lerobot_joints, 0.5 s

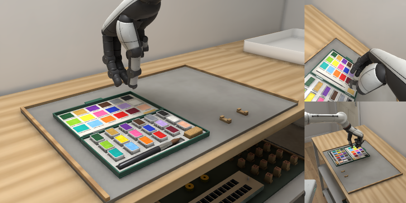R joints -43 5 102 -25 52 9, 486 395 104, -11 -5 -99, 88 46 -12, 21, tips 22 45 177, 34 88 178, 9 88 178, -14 57 94, -30 55 85. Torso joints 324. Base. Camera -175 458 339, 90 -17 -41, -19 -98 -1
{"j1.pos": -43.5, "j2.pos": 5.4, "j3.pos": 101.7, "j4.pos": -24.9, "j5.pos": 51.6, "j6.pos": 8.7, "grip.pos": 16, "thumb_x.pos": 21.8, "thumb_y.pos": 45.1, "thumb_z.pos": 176.8, "index_x.pos": 34.0, "index_y.pos": 87.9, "index_z.pos": 178.1, "middle_x.pos": 9.0, "middle_y.pos": 87.5, "middle_z.pos": 177.8, "ring_x.pos": -14.3, "ring_y.pos": 57.2, "ring_z.pos": 93.8, "little_x.pos": -30.3, "little_y.pos": 55.5, "little_z.pos": 84.6, "t1.pos": 323.7, "forward.pos": 0.0, "left.pos": 0.0, "turn_left.pos": 0.0}

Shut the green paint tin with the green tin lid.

{"j1.pos": -43.4, "j2.pos": 26.5, "j3.pos": 78.6, "j4.pos": -24.3, "j5.pos": 57.7, "j6.pos": 5.0, "grip.pos": 16, "thumb_x.pos": 21.5, "thumb_y.pos": 44.4, "thumb_z.pos": 176.9, "index_x.pos": 34.0, "index_y.pos": 88.0, "index_z.pos": 178.1, "middle_x.pos": 9.0, "middle_y.pos": 87.0, "middle_z.pos": 177.7, "ring_x.pos": -14.5, "ring_y.pos": 57.8, "ring_z.pos": 93.1, "little_x.pos": -29.8, "little_y.pos": 55.5, "little_z.pos": 84.6, "t1.pos": 323.7, "forward.pos": 0.0, "left.pos": 0.0, "turn_left.pos": 0.0}
